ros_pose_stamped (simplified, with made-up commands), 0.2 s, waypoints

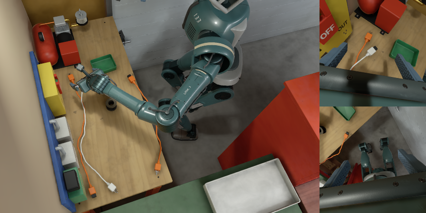R 351 -34 1180, 0 0 -100, 0 -100 0, 110. L 579 267 899, 52 -49 -70, -68 -74 2, 110. Base. Camera 290 951 2099, -5 -44 -90, -99 -9 10
right_pose: {position: {x: 0.3511, y: -0.0337, z: 1.1796}, orientation: {x: -1.000, y: 0.001, z: 0.000, w: 0.000}}
right_gripper: {position: 0.1100}
left_pose: {position: {x: 0.5788, y: 0.2671, z: 0.8992}, orientation: {x: 0.859, y: -0.331, z: 0.361, w: 0.148}}
left_gripper: {position: 0.1100}
base: {forward: 0.0000, left: 0.0000, turn_left: 0.000}

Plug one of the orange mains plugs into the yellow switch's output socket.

right_pose: {position: {x: 0.3510, y: -0.0337, z: 1.1796}, orientation: {x: -1.000, y: 0.001, z: 0.000, w: 0.000}}
left_pose: {position: {x: 0.5907, y: 0.2548, z: 0.8943}, orientation: {x: 0.867, y: -0.313, z: 0.361, w: 0.139}}
base: {forward: 0.0001, left: 0.0000, turn_left: 0.000}
